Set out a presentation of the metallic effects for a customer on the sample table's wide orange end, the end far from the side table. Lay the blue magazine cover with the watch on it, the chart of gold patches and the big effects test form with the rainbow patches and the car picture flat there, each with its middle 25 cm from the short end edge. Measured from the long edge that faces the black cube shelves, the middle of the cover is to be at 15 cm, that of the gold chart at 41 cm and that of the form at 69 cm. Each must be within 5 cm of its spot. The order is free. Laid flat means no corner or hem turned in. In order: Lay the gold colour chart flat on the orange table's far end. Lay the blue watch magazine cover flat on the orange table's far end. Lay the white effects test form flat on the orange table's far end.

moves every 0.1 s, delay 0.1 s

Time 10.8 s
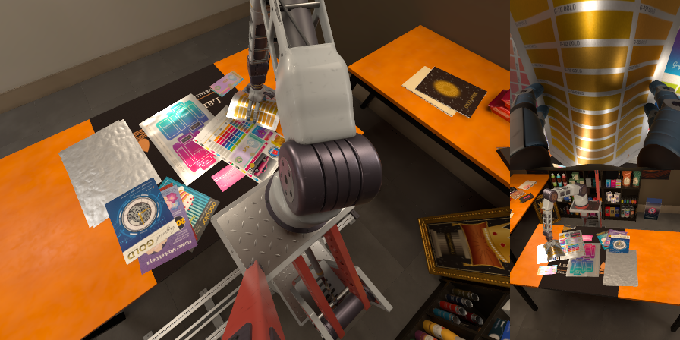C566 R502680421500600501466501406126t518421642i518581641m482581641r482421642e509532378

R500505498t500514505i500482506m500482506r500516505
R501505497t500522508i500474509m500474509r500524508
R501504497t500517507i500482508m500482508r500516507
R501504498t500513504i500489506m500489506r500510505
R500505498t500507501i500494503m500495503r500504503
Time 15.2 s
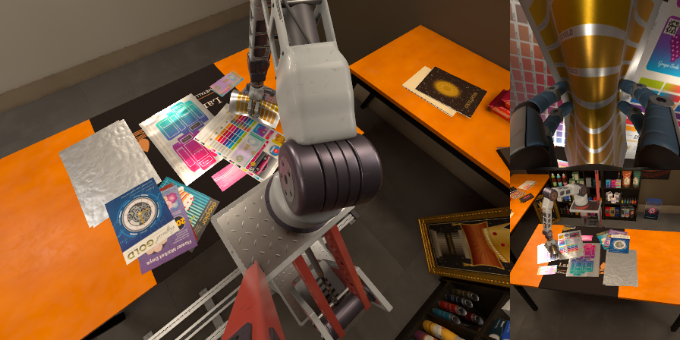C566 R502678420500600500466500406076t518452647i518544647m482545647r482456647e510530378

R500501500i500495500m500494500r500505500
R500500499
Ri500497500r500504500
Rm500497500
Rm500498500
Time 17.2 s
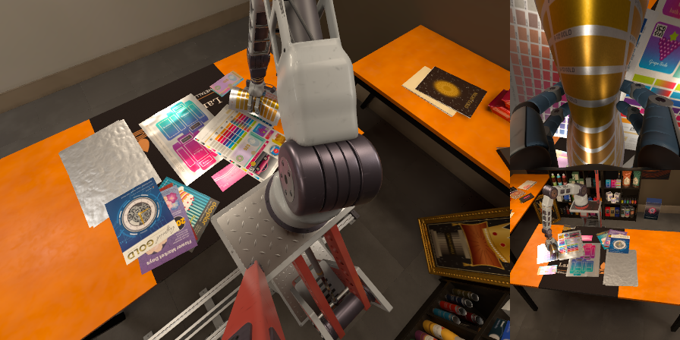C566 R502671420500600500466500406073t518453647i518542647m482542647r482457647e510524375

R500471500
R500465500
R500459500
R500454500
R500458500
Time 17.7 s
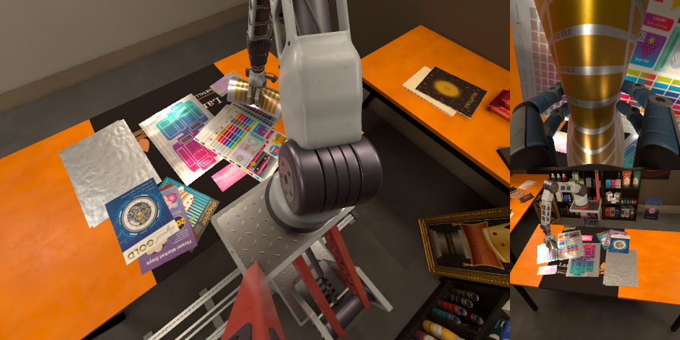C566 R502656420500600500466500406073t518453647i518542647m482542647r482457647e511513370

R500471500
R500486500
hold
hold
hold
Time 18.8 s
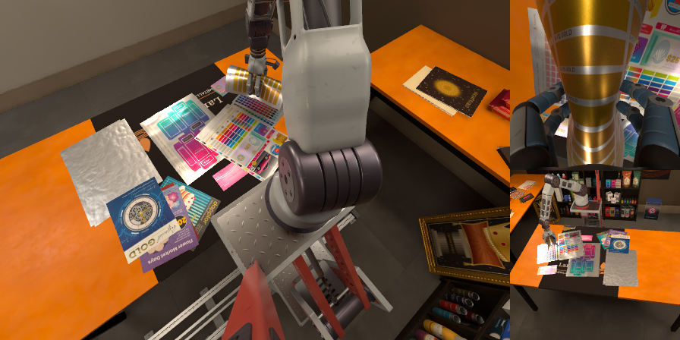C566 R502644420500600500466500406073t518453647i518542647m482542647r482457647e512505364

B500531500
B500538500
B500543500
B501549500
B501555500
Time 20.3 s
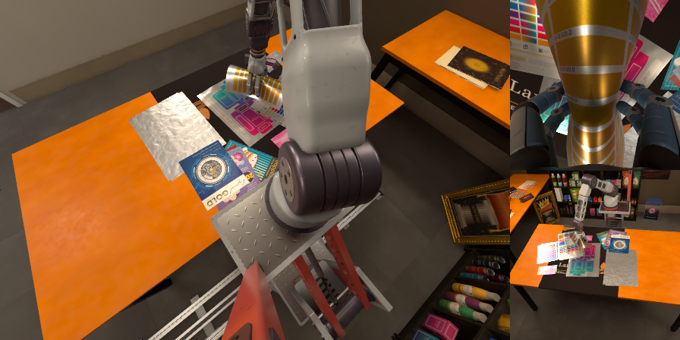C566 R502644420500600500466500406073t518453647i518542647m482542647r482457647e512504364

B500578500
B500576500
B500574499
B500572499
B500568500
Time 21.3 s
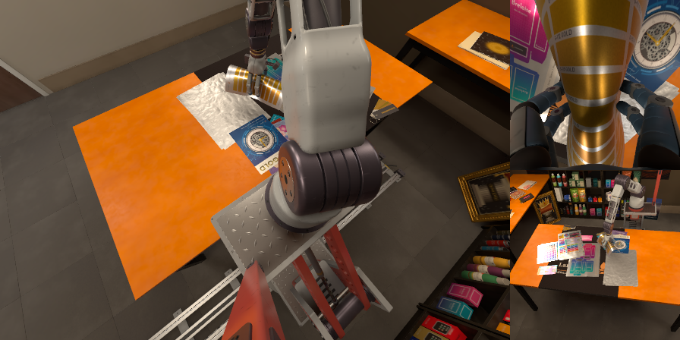C566 R502644420500600500466500406073t518453647i518542647m482542647r482457647e514504365

B500535500
B500529500
B500522500
B500516500
B500508500
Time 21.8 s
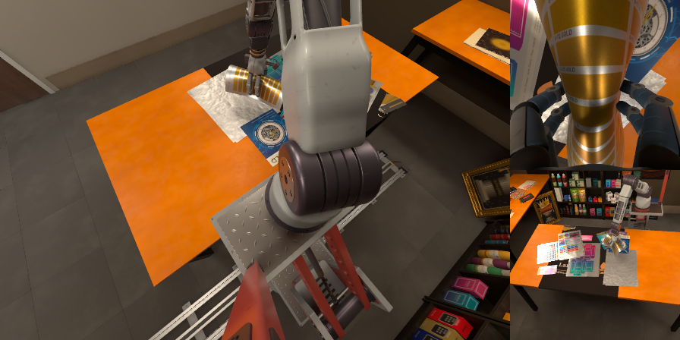C566 R502644420500600500466500406073t518453647i518542647m482542647r482457647e513504364

hold
hold
hold
hold
R490500492500497500500
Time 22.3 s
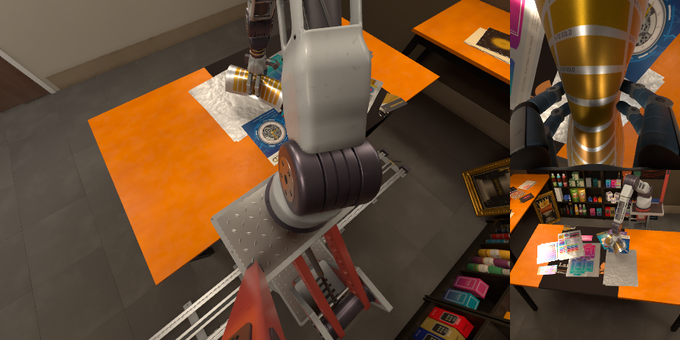C566 R502644420500600500466500406073t518453647i518542647m482542647r482457647e512504364

R478500483500494500500
R466500474500491500500
R461500469500489500500
R457500466500488500500
R456499465500488500500
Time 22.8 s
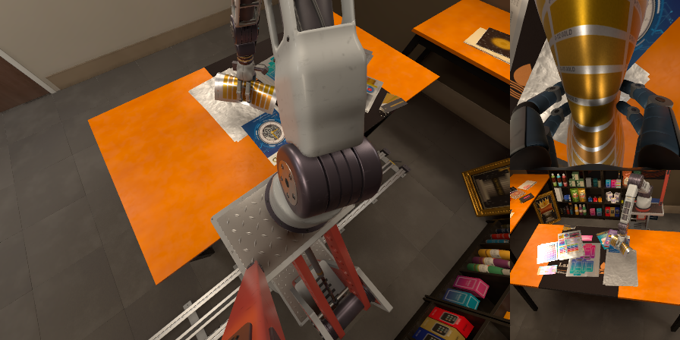C566 R486644407500600500481501402073t518453647i518542647m482542647r482457647e502501358

R455500465499487500500
R455500465499487501500
R455500465500487501500
R455500465500488500500
R455500464500488500500
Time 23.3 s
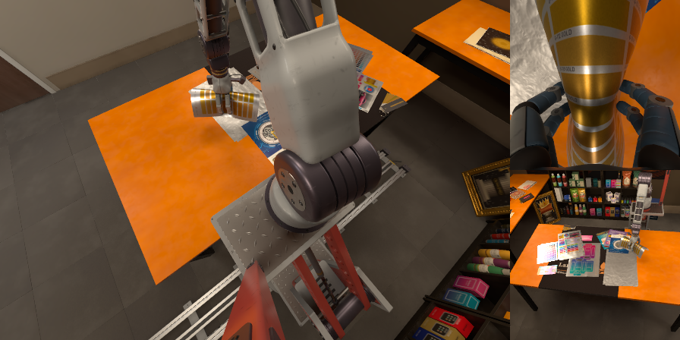C566 R464644390500600501503501400073t518453647i518542647m482542647r482457647e487498349

R455500465499487500500
R456500465499487501500
R455500466500487501500
R455500465500488500500
R454500465500488500500
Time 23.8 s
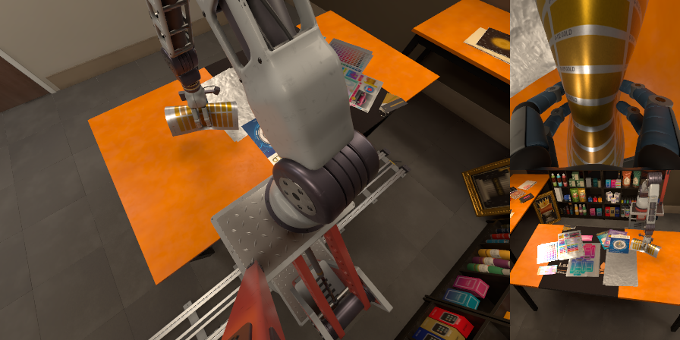C566 R441644372500600501525500403073t518453647i518542647m482542647r482457647e473498338

R455500465499488500500
R456500465499487501500
R455500465500487501500
R455501465500487501500
R455502465500487500500
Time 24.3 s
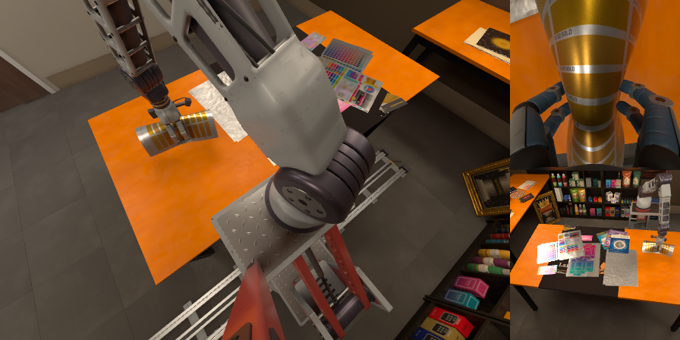C566 R421644356500600501543500410073t518453647i518542647m482542647r482457647e463500328

R457507466499488500500
R462520471500490500500
R471534478500492501500
R483546487
R493549494499498501500
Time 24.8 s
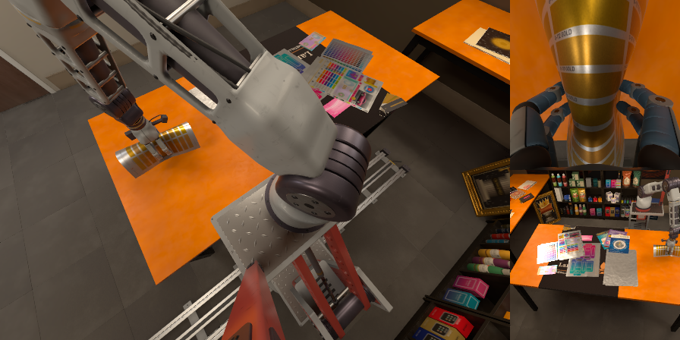C566 R403653341500600500559500419073t518453647i518542647m482542647r482457647e449508319

R498545499
R500539500500500500500
R500530500
R500523500
R500512500
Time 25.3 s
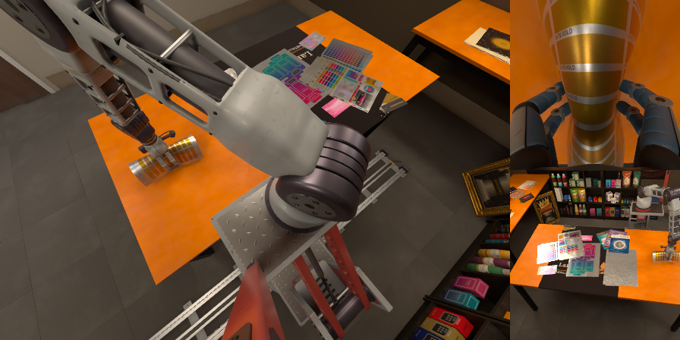C566 R402674341500600500559500419073t518453647i518542647m482542647r482457647e440526322

hold
hold
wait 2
R500499500t500496500i500504500m500503500r500497500
Rt500476498i500526499m500525499r500475499
R500498500t500458490i500548490m500547490r500453490
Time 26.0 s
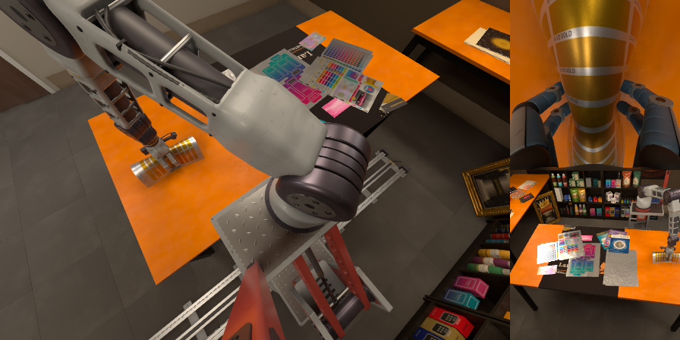C566 R402675341500600500559500419078t518450647i518544647m482545647r482455647e440527322

R500498500t500458484i500549484m500548484r500452484
R500497500m500537482r500465483
R500497500t500491493m500516490r500485490
Rt500497497m500504497r500496497
hold
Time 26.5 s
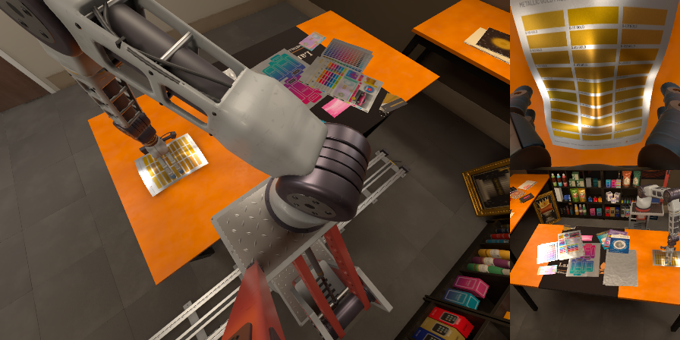C566 R402674341500600500559500419126t518405633i518597632m482599631r482402631e440526322

Rt500498498
hold
hold
R501482501
R505465502500502500500
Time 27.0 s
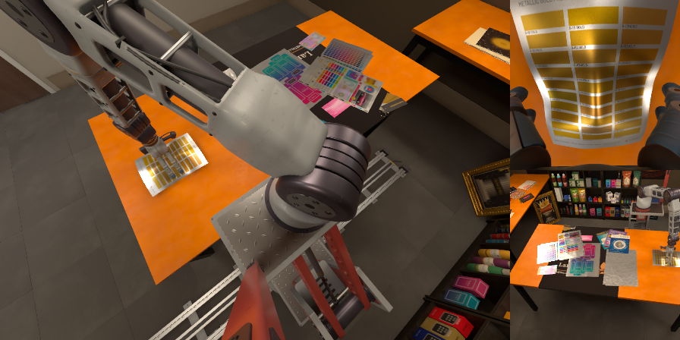C566 R402672341500600500559500419126t518403630i518597632m482597632r482402632e441525321

R519458506500507500500
R535469511500513500500
R548482515500517500500
R552493517500519500500
R554499517500519499500
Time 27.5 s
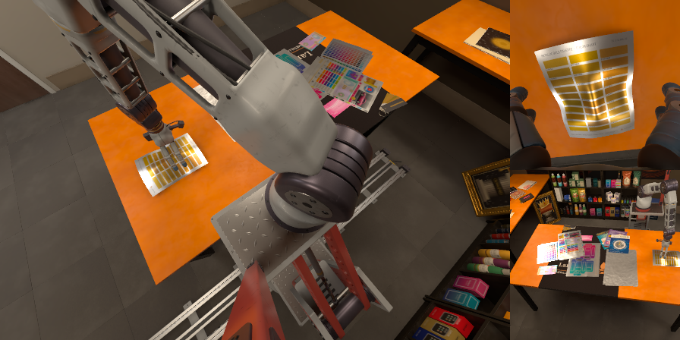C566 R419658346499600500540500408126t518403630i518597632m482597632r482402632e452509326

R554499518500520499500
R554499517500520499500
R555500518500520500500
R554500517500520500500
R554499518500520500500
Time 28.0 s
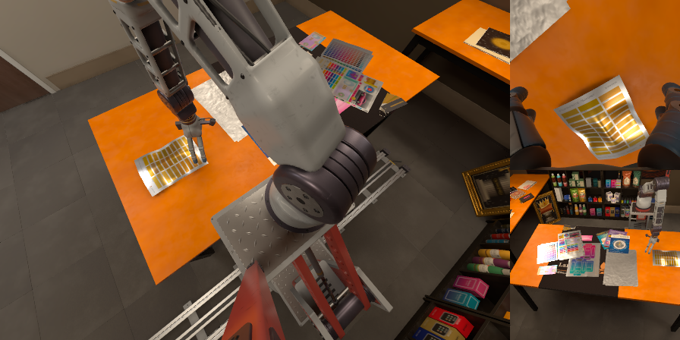C566 R446658355499600500506500400126t518403630i518597632m482597632r482402632e465504337

R554499517500520499500
R554499518500519499500
R553499518500519500500
R554499518500520500500
R554500517500520500500
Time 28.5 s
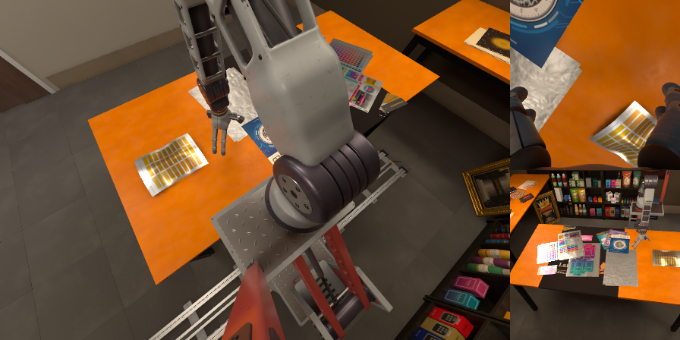C566 R470658364499600500476500403126t518403630i518597632m482597632r482402632e479502347

R554500518500520499500
R554500517500520500500
R554499518500520500500
R554499518500520500500
R554499518500519500500
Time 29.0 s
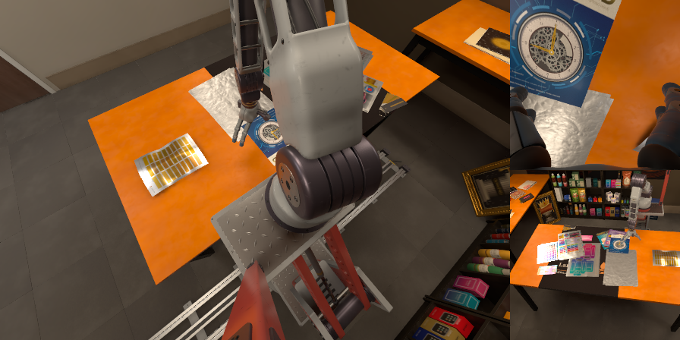C566 R500657374500600500441500419126t518403630i518597632m482597632r482402632e504501359

R552500516500519500500
R548500515500518500500
R541500514500515500500
R534500511500512499500
R520500506500507499500
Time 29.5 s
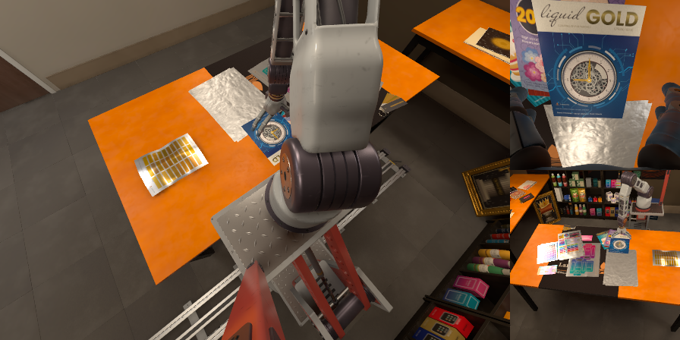C566 R523657381500600500421500439126t518403630i518597632m482597632r482402632e523501363

R508500502
hold
R500500501500500500500
hold
hold
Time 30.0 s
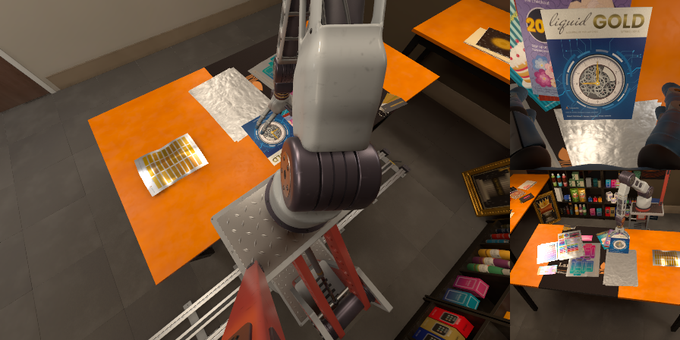C566 R525657382500600500419500441126t518403630i518597632m482597632r482402632e525501363

hold
R499515498
R499530496500501500500
R498542496
R499541497
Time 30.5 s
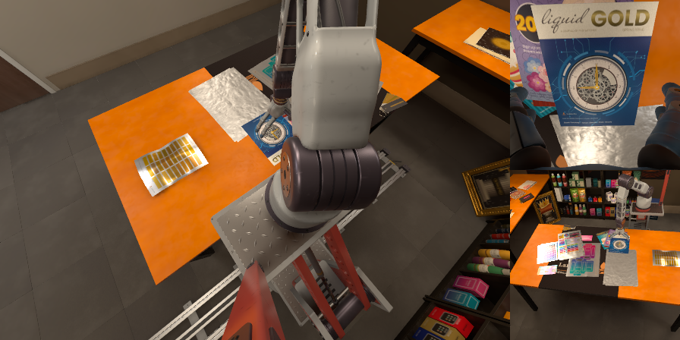C566 R524667381500600500419500442126t518403630i518597632m482597632r482402632e524510369

R499539499
R500532500
R500525500
R500518500
R500510500
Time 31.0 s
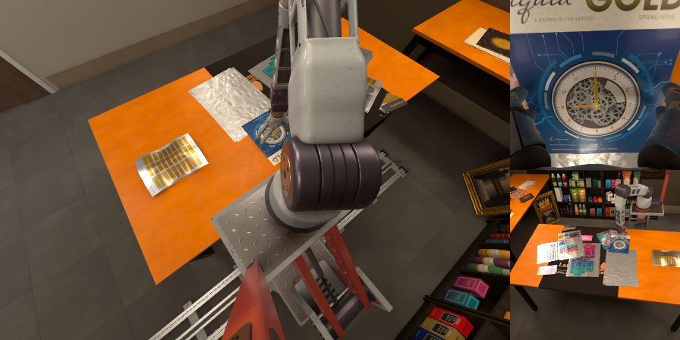C566 R524682380500600500419500442126t518403630i518597632m482597632r482402632e524525377

R500504500
hold
hold
Rt500503502i500498501m500498501r500502501
Rt500506505i500494503m500494503r500506503
Rt500509507i500491506m500491506r500509506
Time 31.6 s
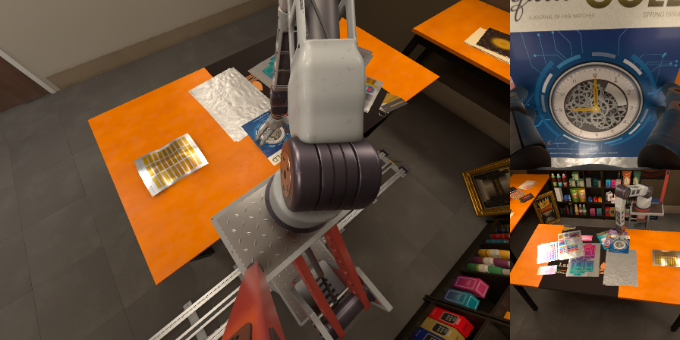C566 R524683380500600500419500442126t518404631i518597632m482597632r482402632e524525377

Rt500512509i500488508m500488508r500512508
Rt500513510i500488509m500488509r500513509
Ri500488508m500489508r500512508
Rt500503501i500491506m500491506r500510506
Ri500493504m500493504r500507505
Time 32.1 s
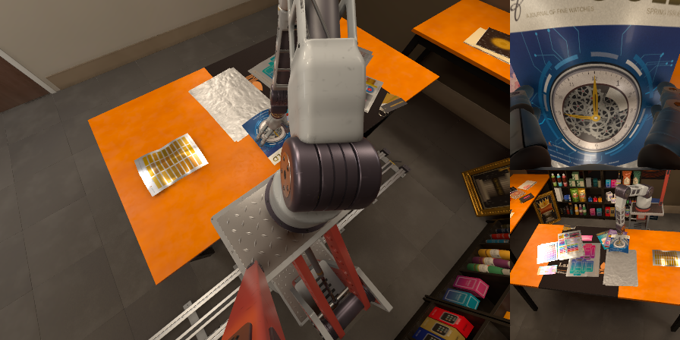C566 R524682381500600501419501442126t518408636i518593636m482593636r482408636e523524377

Rr500507504
Ri500493504
Rt500501500i500493504m500493504r500495496
hold
Rt501500500
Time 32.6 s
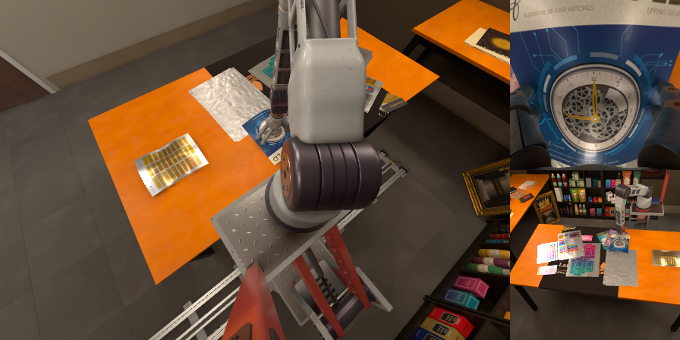C566 R524682380500600500419500442126t518408635i518592636m482592636r482407635e524524377

Rt501500500
Ri500492505m500492505
Rt500501501
Ri500504497
hold
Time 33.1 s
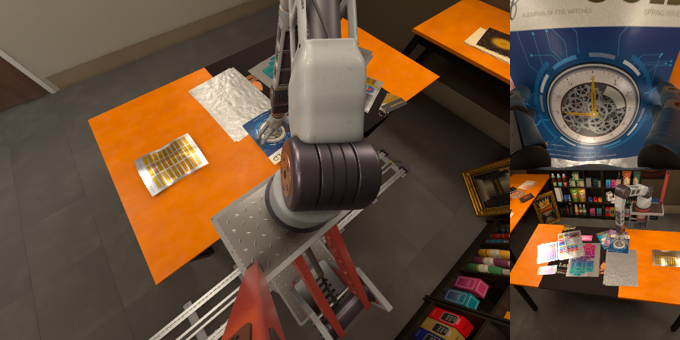C566 R524682380499600499418499442126t519405632i518593635m482593635r482402631e524525377

Rm500501499
Rt500507504i500495503m500496502r500508505
Rt500513507i500485508m500487507r500516510
Rt500517509i500478511m500479511r500523513
Ri500479511
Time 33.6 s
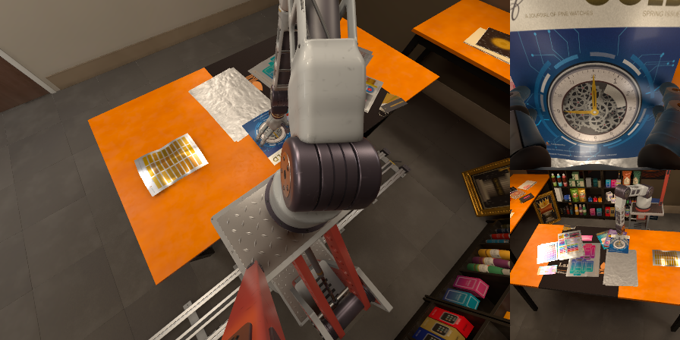C566 R524682381500600500419500442126t519407634i518593635m482593635r482406634e524524377

R500504500t500516508i500479509m500479509r500522510
R500505499t500515508i500479509m500478509r500522509
R500505499t500514507i500480507r500521508
R500505499t500512506i500482507m500482507r500519507
R500505499t500512505i500483506m500483506r500518506
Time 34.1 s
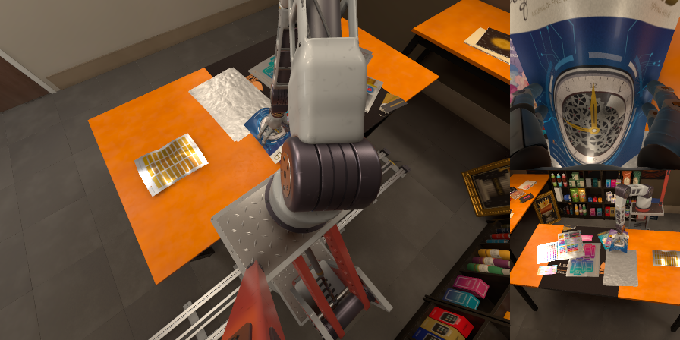C566 R524681381500600500419500442126t519418640i518581641m482580641r482418640e524523376

R500505499t500519508i500476509m500476508r500524509
R500504499t500516508i500484508m500483508r500517508
R500503499t500508505i500496504m500496504r500504504
R500504499t500503502i500502501m500503501r500498501
R500504499i500501500m500502500
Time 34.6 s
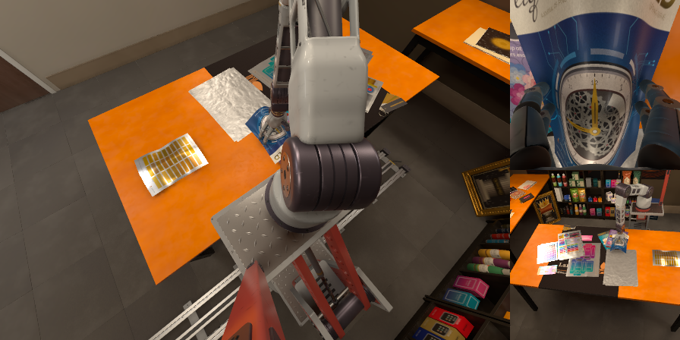C566 R524679381500600500419500442126t519425645i518574646m482573646r482426645e524522376

R500503499
R501501499
hold
hold
R500502499
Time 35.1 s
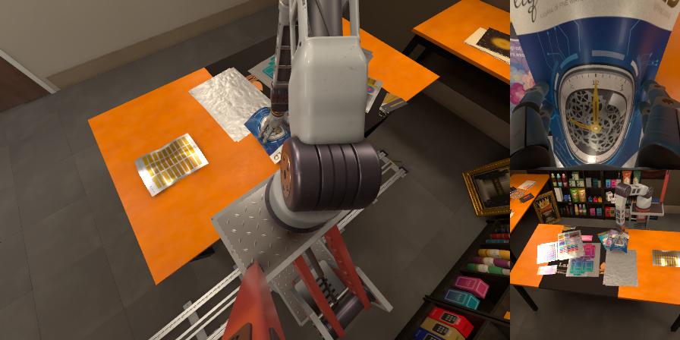C566 R524679381500600500419500442126t519424645i518578644m482578645r482423645e524522376

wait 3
Rt500502501
Rt500501501m500498501
R500503499t500500501
hold
Ri500497502m500497501r500502501
Rt500502500i500496502r500503501
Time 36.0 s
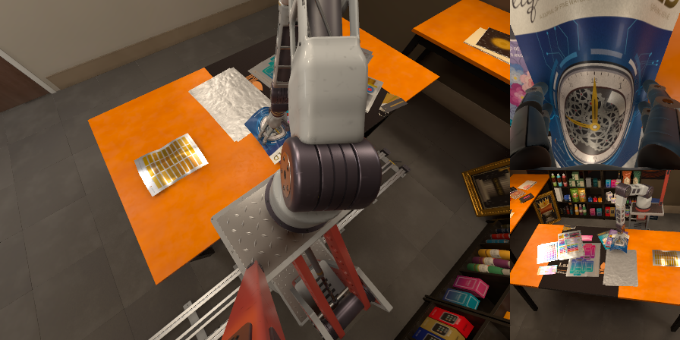C566 R524679380500600500419501442126t519423646i518578645m482578645r482422645e524522376

Rt500503501m500496502r500504502
Ri500496502
Rt500504501i500495502m500495502r500505502
R501502500t500505502i500494502
R501501500t500508502i500491502m500492502r500508502
Rt500512501i500488501m500489501r500511501
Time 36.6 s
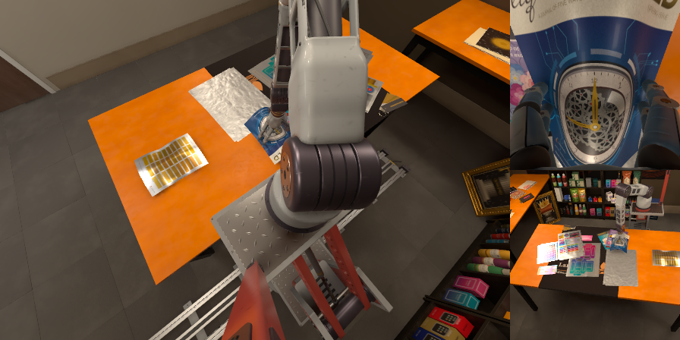C566 R524679381500600500419500442126t519423645i518576645m482576645r482423645e524522376

R501500500t500512501m500489501r500511501
R501500500i500488501m500489501r500511501
R501499500t500509501i500492501m500488501
R501499500t500509501i500492501m500493501r500508501
R501499500t500509501i500492501m500493501r500508501
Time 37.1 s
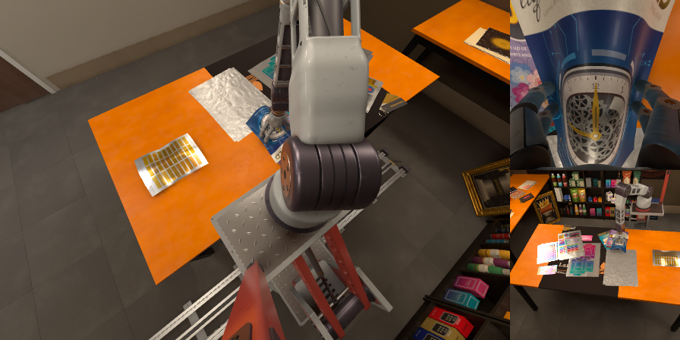C566 R525678381500600500419500442115t519435646i518566646m482564646r482433646e524521375

R501500500i500492501m500494501r500508501
R501500500t500501500
R501499500t500501500
Rt500502500
R501499500t500503500
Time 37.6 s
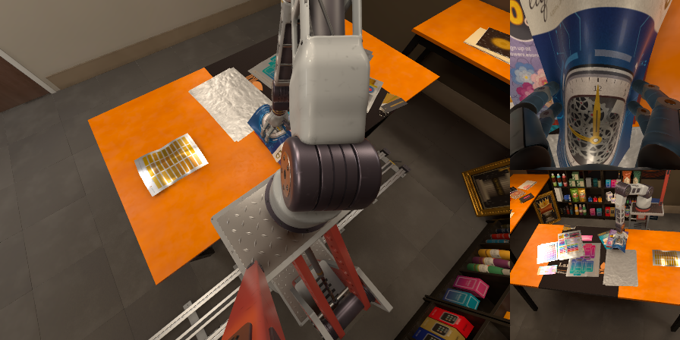C566 R525678381500600500419500442107t519439646i518563646m482561646r482438646e525520375

Rt500503501i500490502m500492501r500510502
R500500500t500508501i500482502m500484501r500517502
Rt500512501i500477501m500479501r500522501
Rt500511501i500480501m500482501r500520501
Rt500508500i500487500m500489500r500514500
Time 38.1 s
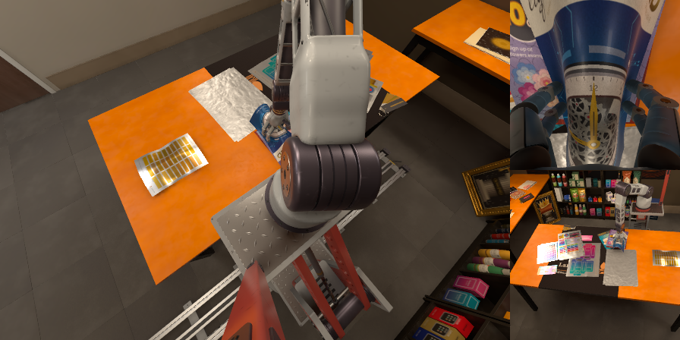C566 R525677381500600500419500442084t519449647i518548647m482546647r482451647e525520375

Rt500503500i500495500m500497500r500506500
R500500500t500502499i500497499m500500499r500504499
Rt500503499i500497499m500500499
hold
Rt500503500
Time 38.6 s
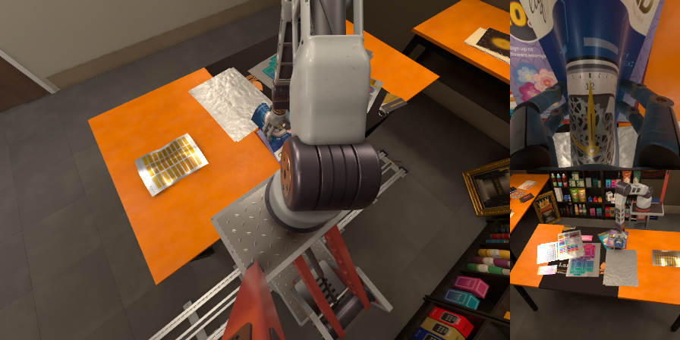C566 R525677381500600500419500442074t519454646i518544647m482541646r482457647e525519375

Ri500496500r500503500
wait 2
R500500501i500497500r500502500
R500499501
R501498501t500501500
R501497501
R501496501
R501494501m500500501
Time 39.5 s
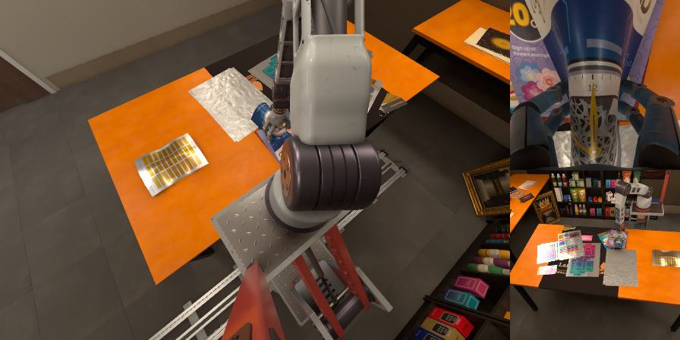C566 R526676381500600500419500442073t519455646i518544647m482541646r482457647e525518374

R501493500
R501491500
R501489501m500499500
R501486501
R501481501
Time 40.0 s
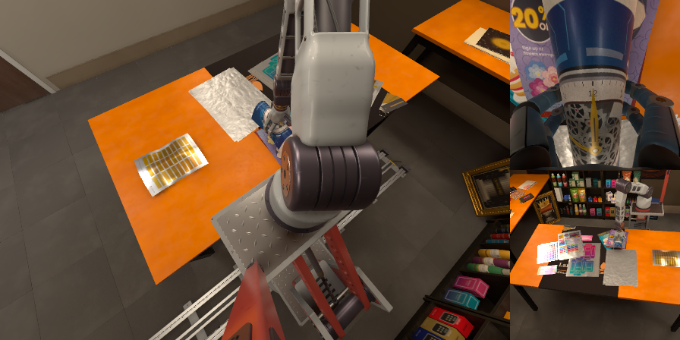C566 R526672382500600500419500442071t519455646i518542647m482542647r482458647e526515372

R501475500
R501467500t500501500
R501462501
R501456501
R500455501
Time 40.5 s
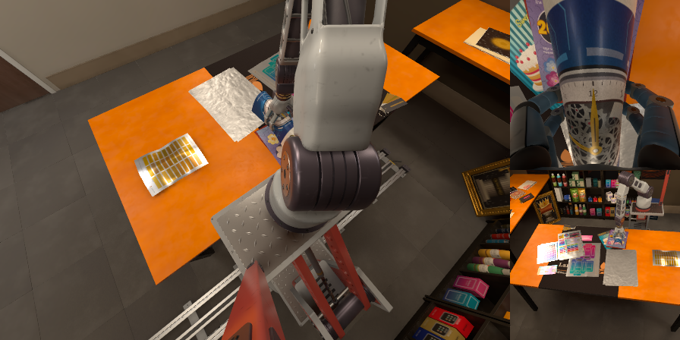C566 R527656382500600500419500442071t519455646i518542647m482542647r482458647e526502364

R500465500
R500480500
R500492500
hold
hold
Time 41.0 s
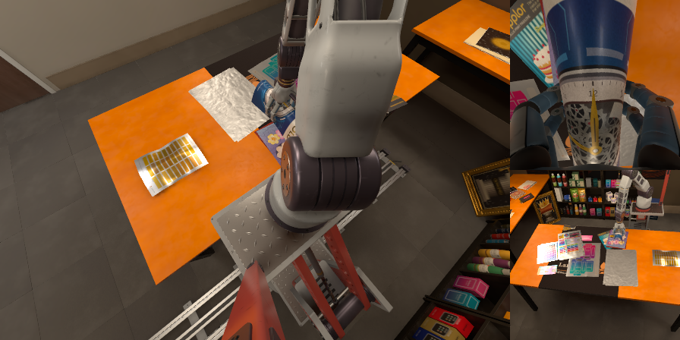C566 R527644382500600500419500442071t519455646i518542647m482542647r482458647e527490353

hold
B500496500
B500486500
B500470500
B500455500
B500443500
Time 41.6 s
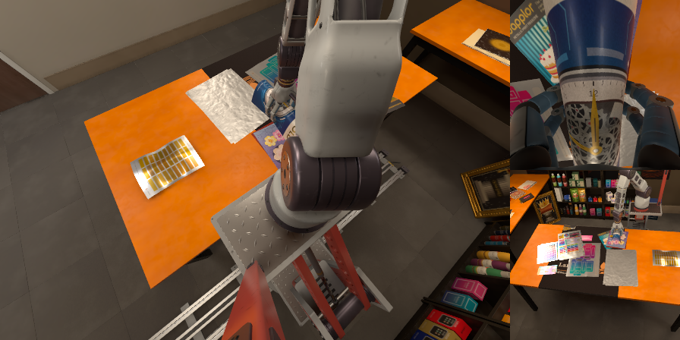C566 R527644382500600500419500442071t519455646i518542647m482542647r482458647e525490352

B500438500
B500437500
B500442500
B500450500
B500464500
